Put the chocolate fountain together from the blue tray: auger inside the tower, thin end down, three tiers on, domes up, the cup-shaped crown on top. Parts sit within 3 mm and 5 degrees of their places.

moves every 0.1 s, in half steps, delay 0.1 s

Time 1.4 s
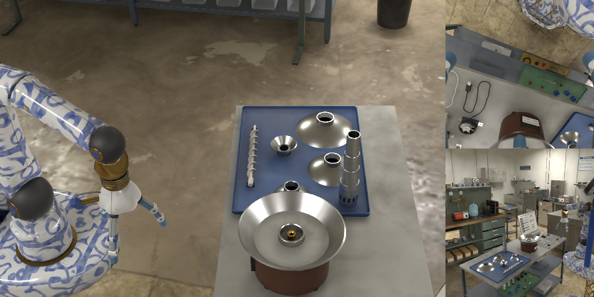C540 R432762493500600500523500597142t500418647i571541647m429541647e363683533

hold
R500494500
R500480500e500482500
R500462500e500464500
R500452500e500454500
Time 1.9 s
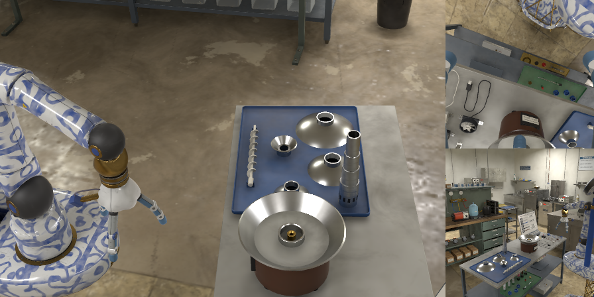C540 R432758493500600500523500597142t500418647i571541647m429541647e363679533

R500450500e500456500
R500454500e500458500
R500466500e502458499
Re502472499
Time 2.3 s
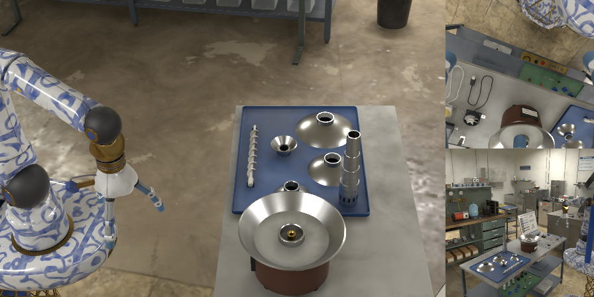C540 R432749493500600500523500597142t500418647i571541647m429541647e363673533

hold
hold
hold
hold
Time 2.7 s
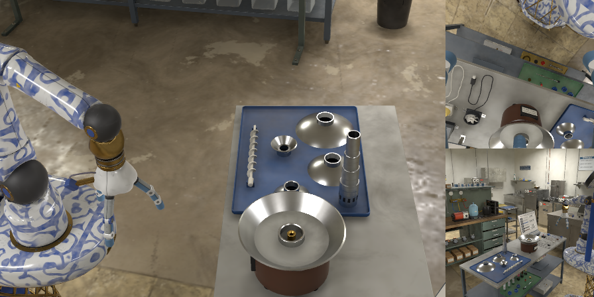C540 R432748493500600500523500597142t500418647i571541647m429541647e363669533

hold
B503505501
B509513504
B516522507
B522530510
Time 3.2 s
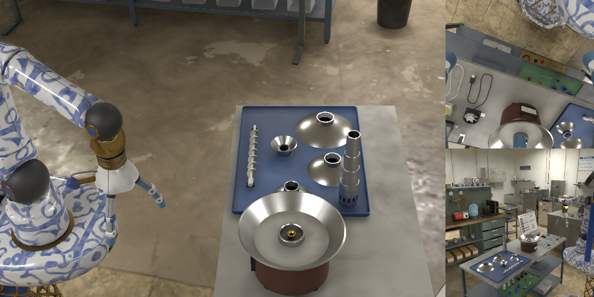C540 R434748495500600500523500597142t500418647i571541647m429541647e365669535

B526538512
B530545514
B535551516
B538554517
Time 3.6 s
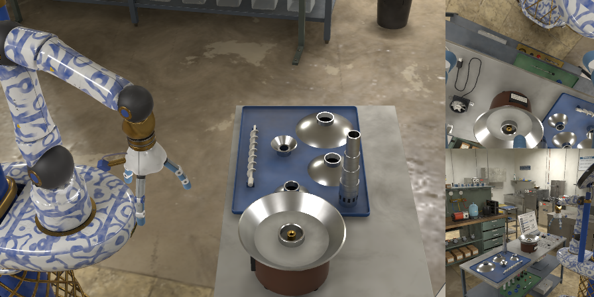C540 R449748511500600500520500598142t500418647i571541647m429541647e379669548

B539557517
B539557517
B539556518
B537554517
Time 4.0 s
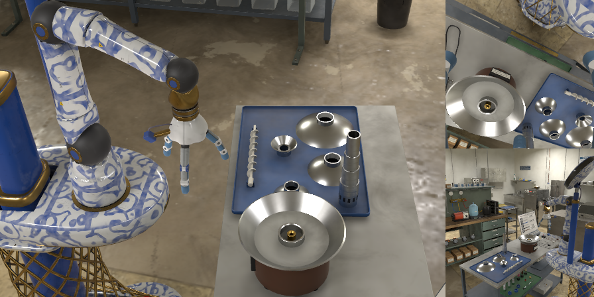C540 R471748535500600500515500599142t500418647i571541647m429541647e399669568

B534550515
B530543513
B525536512
B519528509
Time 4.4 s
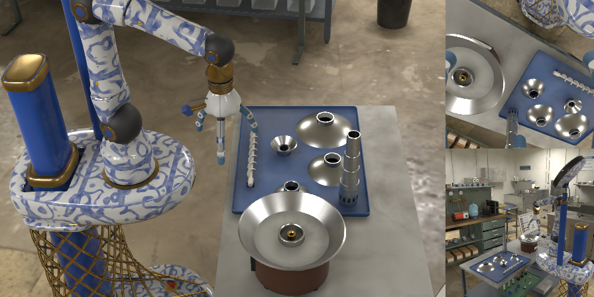C540 R490748557500600500510500599142t500418647i571541647m429541647e417669587

B514520506
B507509503
hold
hold
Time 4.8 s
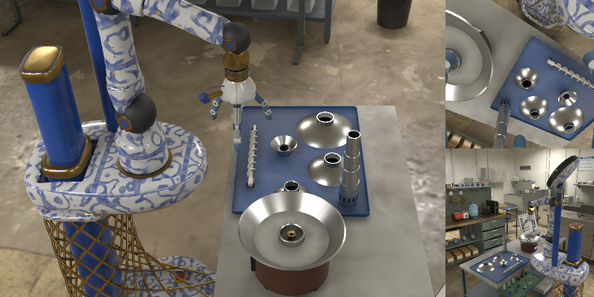C540 R498748567500600500508500600142t500418647i571541647m429541647e423669595

hold
hold
hold
R519502506500506500500t500501500i499500500m501500500
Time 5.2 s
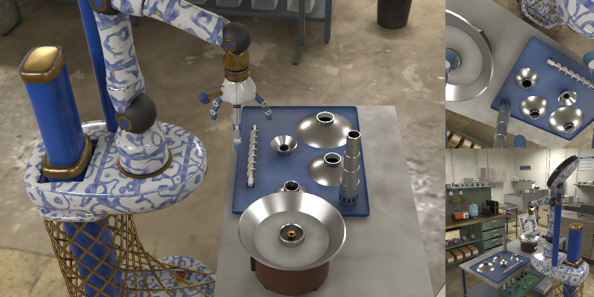C540 R498748566500600500508500600142t500418647i571541647m429541647e423669595

R541506512500512500500t500507500i494497500m506497500
R568510520500518500500t500512500i490494500m510494500
R587512526500522500500t500511500i491494500m509494500
R600514530500526500500t500508499i491495499m509495499
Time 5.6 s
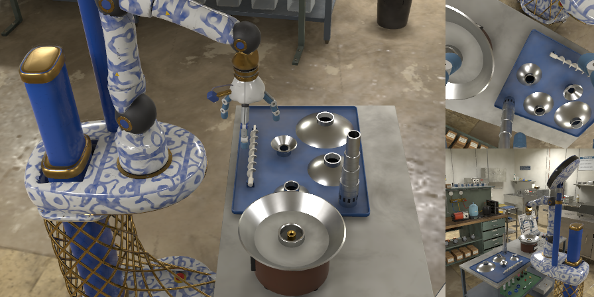C540 R505749569500600500516500599133t500426647i564537647m436537647e430669592

R605516530501528497500t500506500i491495500m509495500
R606516532501528497500t500505500i490495500m510495500
R607516533501528497500t500506500i490494500m510494500
R607516533499528498500t500507500i490494500m510494500
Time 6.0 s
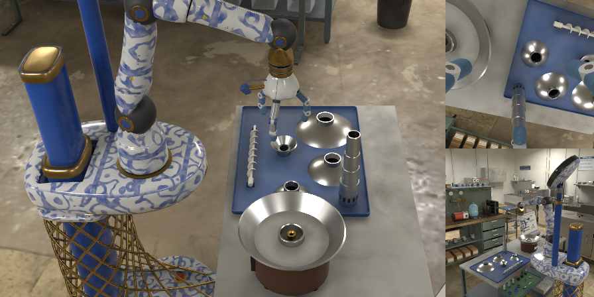C540 R529753576499600500537500593105t500436647i551530647m449530647e453673583

R607516533499530498500t500508500i490494500m510494500
R607516531501530497500t500508500i490494500m510494500
R606516532501528497500t500508500i490494500m510494500
R600516530499526498500t500508500i491495500m509495500
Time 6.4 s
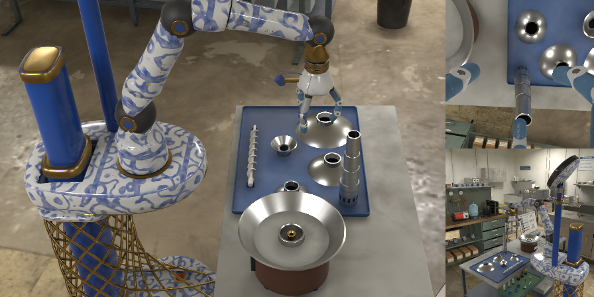C540 R549756582499600500554501584083t500445647i540523647m460523647e469680582

R593516529498526496500t500509500i495497500m505497500
R570520521500520496500t500512500i496498500m504498500
R542522511501512497500t500508500i499499500m501499500
R521514505t500505499i491494498m510494498
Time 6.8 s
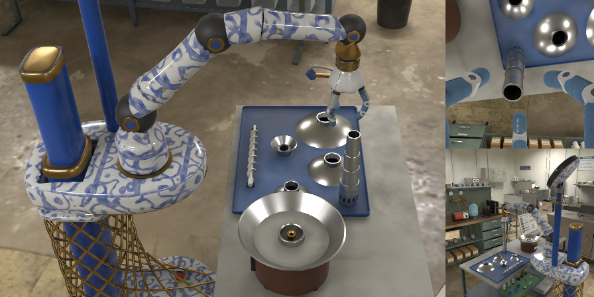C540 R567759588499600500568501573063t500457647i532519647m468519647e487693584

Rt500502500i499500500m501500500
Rt500504499i497498499m503498499
R499498498499500498500t500502500i503502500m496502500
R501500497
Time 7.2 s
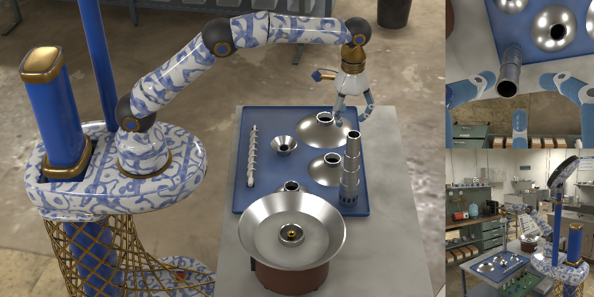C540 R570761589499600500570500572053t500463646i528516646m472516646e489696584

R508508489
R513518477
R516532471
R514542472499500498500
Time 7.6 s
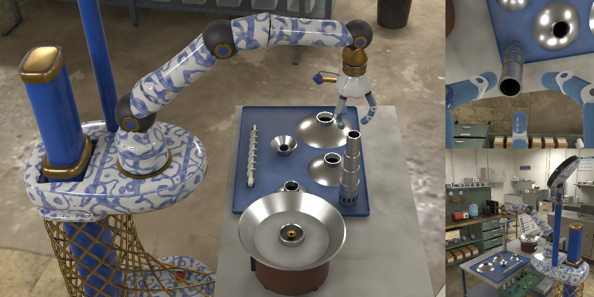C540 R571763586500600500570500572055t500464646i531518646m469518646e490697584

R509544484
R503542494
R500536500
R498530501
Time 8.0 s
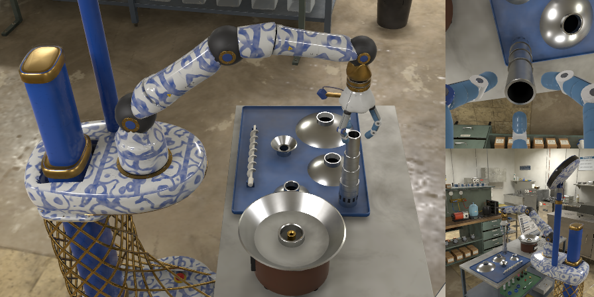C540 R574772583500600500570500572056t500464646i531518646m469518646e493700582

R498518501
R500506500
hold
Rt500502500i498499500m502499500
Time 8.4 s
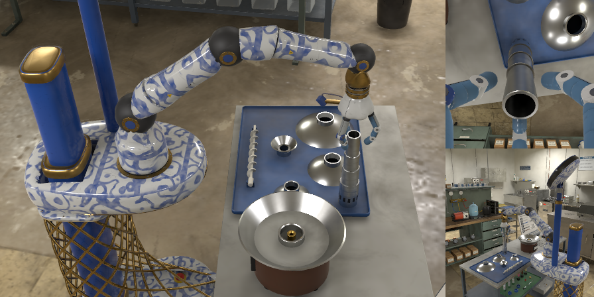C540 R573776583501600499570500572056t500464646i531518646m469518646e493700582

Rt500508500i494496500m507496500
Rt500511500i490495500m510495500
Rt500511500i490495500m510495500
Rt500511500i490494500m510494500
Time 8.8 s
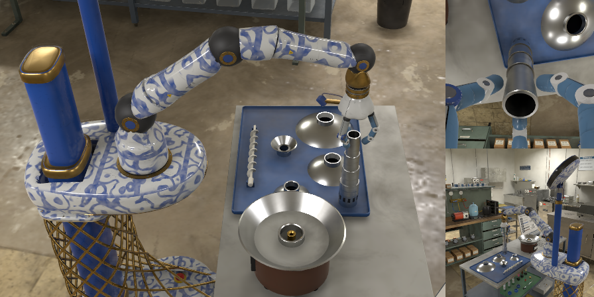C540 R573776583501600500570500572039t500473646i524514646m476514646e493700582

Rt500502499i497498499m503498499
Rt500507496i489493494m510494494
Rt500514492i481489488m519489488
Rt500517492i478487487m522488487
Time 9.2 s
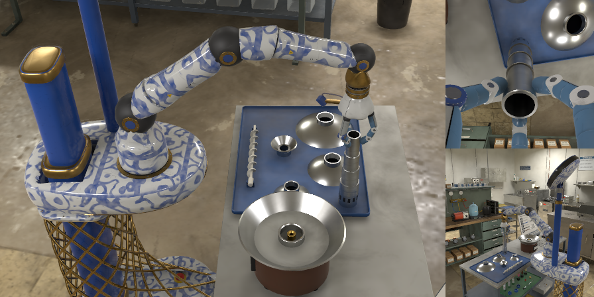C540 R574776583501600500570500572031t500476646i520512646m480512646e493700582

Rt500517492
Rt500517492m522488488
Ri478488487m522488487
Rt500518492i477487487
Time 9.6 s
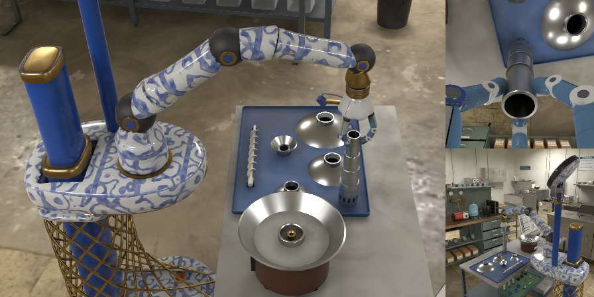C540 R574776583501600500570500572030t500477645i520511645m480511645e493700582

Rt500518491i477487486m523487486
hold
R500496500
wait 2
R498496501
hold
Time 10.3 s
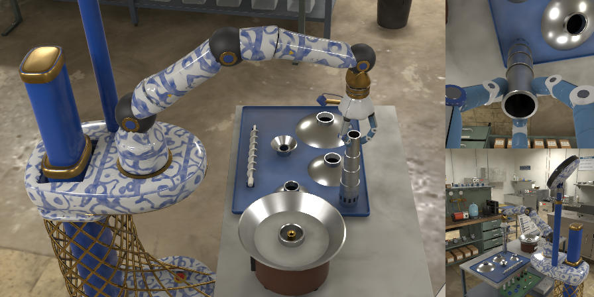C540 R574776583501600500570500572030t500477645i520511645m480512645e493700582

hold
R500478500
R496456497
R485434490500502500500
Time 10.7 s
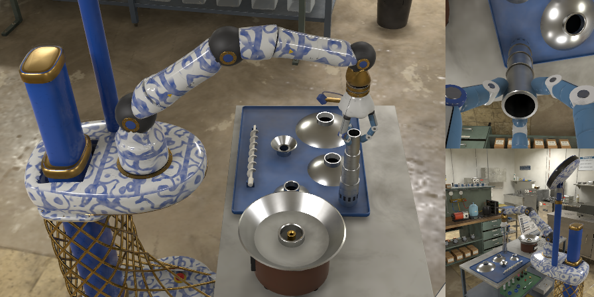C540 R574774583501600500570500572030t500477645i520511645m480512645e493700582

R474418478500504500500
R460412465500506500500
R449414457501508502500
R443418453501510502500
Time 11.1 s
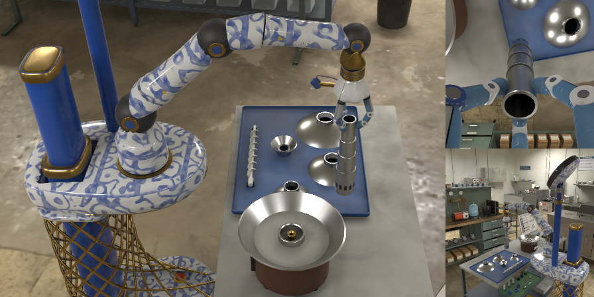C540 R567758577501600500572499569030t500477645i520511645m480512645e487694581

R445420453501510502500
R445418453500510500500
R442420452501510502500
R437426450501510502500
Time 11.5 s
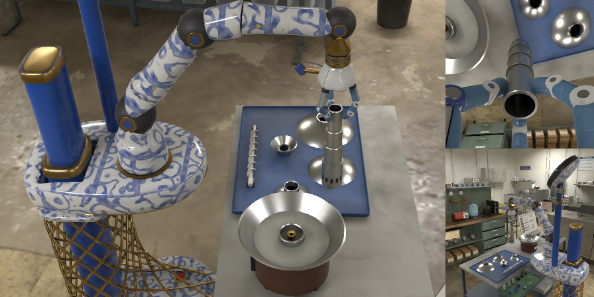C540 R554739566501600500577499563030t500477645i520511645m480512645e473683578

R434438445499510503500
R427452437499512503500
R424466434501512502500
R425478436500512500500
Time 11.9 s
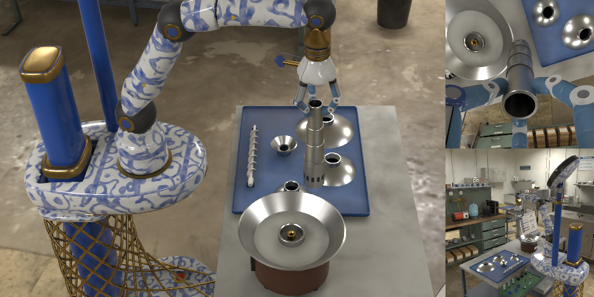C540 R542730555501600500582499558030t500477645i520511645m480512645e465679577

R429486441498512501500
R447502456499508503500
R470512473501506502500
R488512491
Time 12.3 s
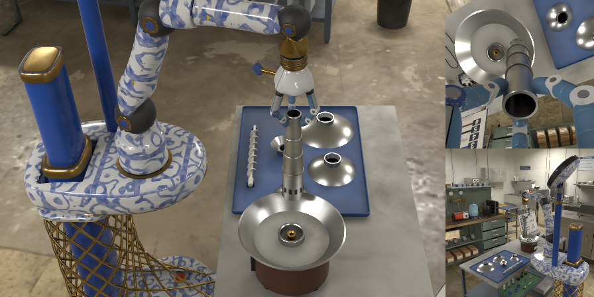C540 R529729545501600500585499552029t500477645i520511645m480512645e455675577

R496502497
hold
hold
hold
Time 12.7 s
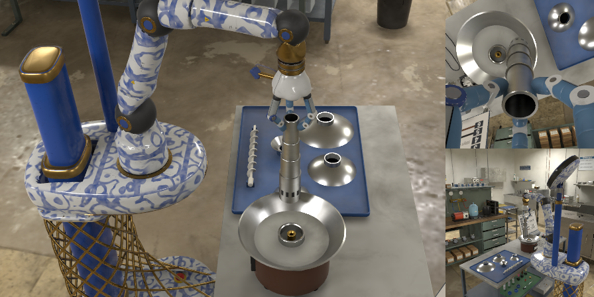C540 R528730544500600500586499551029t500477645i520511645m480512645e454674576

hold
R500498500
hold
R501498502
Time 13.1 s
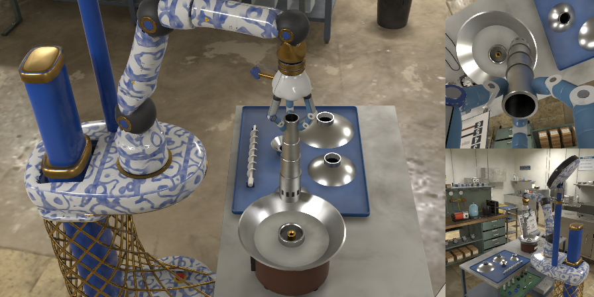C540 R528730544500600500586499551029t500477645i520511645m480512645e454674576

hold
R498498501i476487486m522486487
hold
R499500489
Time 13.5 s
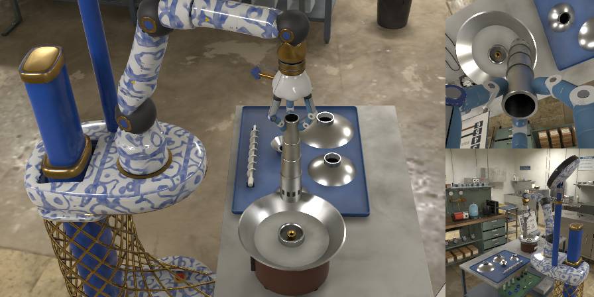C540 R528730544500600500586499551029t500477645i520512645m480511645e454674576

R498506471
R495512453
R493516440
R494518435
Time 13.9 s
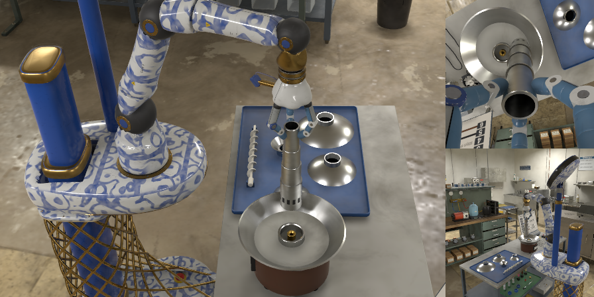C540 R528732537500600501586499551029t500477645i520512645m480511645e455675574

R493520433
R495522444
R495528462497500499500
R497524481
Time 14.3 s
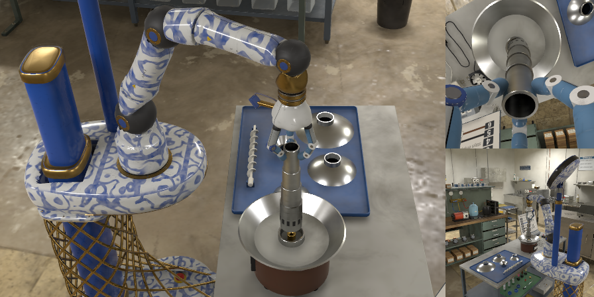C540 R527737524500600501586499551029t500477645i520512645m480511645e458678569

R499512494
hold
hold
hold
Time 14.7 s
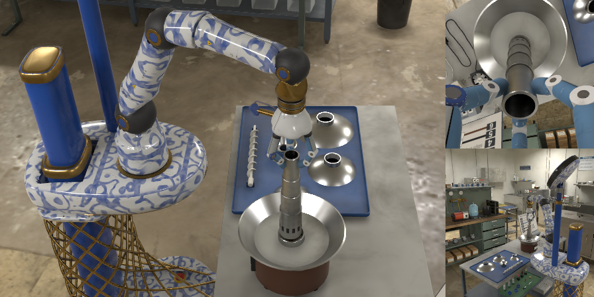C540 R527740523501600500586500551029t500477645i520512645m480511645e459678568

R500498500
R500504500
R500508500
R498508501
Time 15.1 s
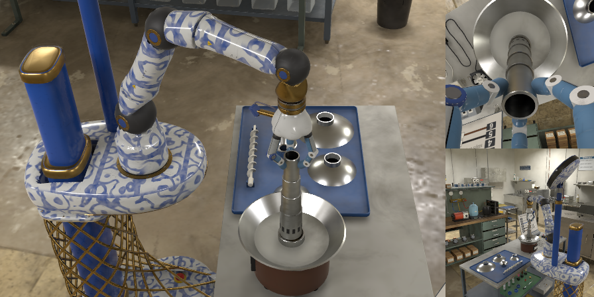C540 R527741523501600500586500551029t500477645i520512645m480511645e459678568

R498506501t500517492m523487487
R500506500
R500506500502500499500
R500508500
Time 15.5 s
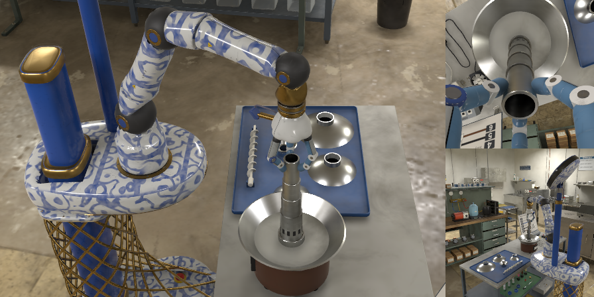C540 R527743523501600500586499551029t500477645i520512645m480511645e459678568

R498508501
R498508501
R500506500
R500506500
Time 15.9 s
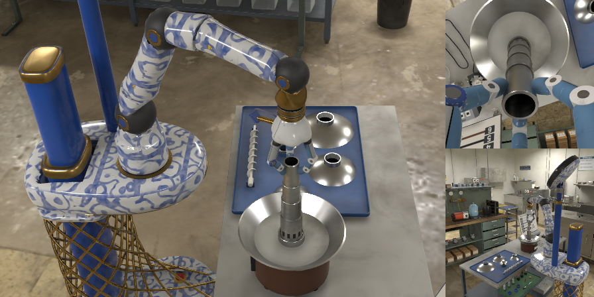C540 R527746523501600501586499551029t500477645i520512645m480511645e459678568

R500504500
R498502501
hold
R500498500
hold
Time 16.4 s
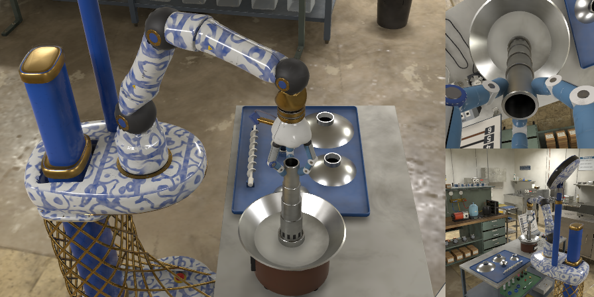C540 R527746523501600500586499551029t500477645i520512645m480511645e459678568

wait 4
R500500500t500514494i480489489m519490490
Rt500505498i492495497m508496497
Rt500499500i501500500m499500500
Rt500499500i501501500m499500500
Rt500499500i501501500m499501500
Rt500498500i501501500m499501500
Rt500495500i505502500m496502500
Rt500491500i508504500m491505500
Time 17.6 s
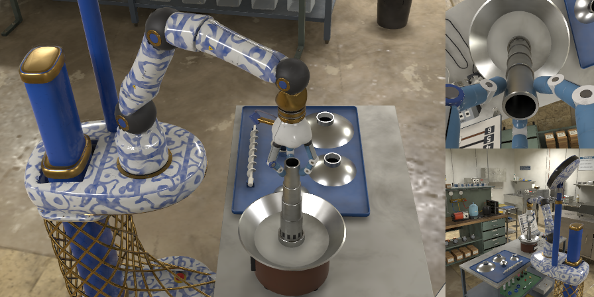C540 R527746523501600501586499551036t500474645i522514646m477513646e459678568

Rt500492501
Rt500494501i505503501m495503501
hold
hold
hold
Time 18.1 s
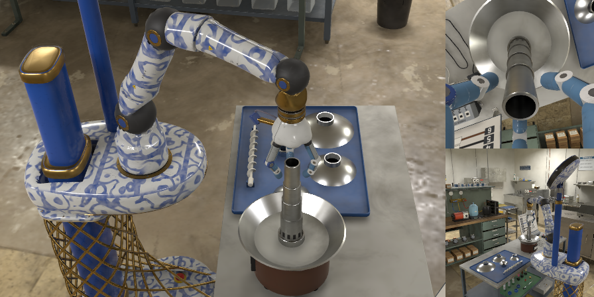C540 R527746523501600501586499551055t500464646i531518647m469518647e459678568

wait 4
R497480499
R498458501t500502500i497498500m503498500
R497436515500494500500t500505500i496497500m505497500
R491434534500488500500
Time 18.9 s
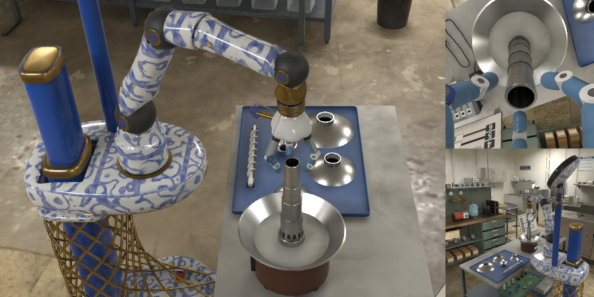C540 R527741523501600500586499551052t500466646i529517647m470517647e459678568

R481468562500480500500i495497499m504497499
R474510582500474500500t500507498i489494496m510494496
R476548586501472502500t500501500i500501500m500501500
R477568580501474502500t500499501i503502501m497502501
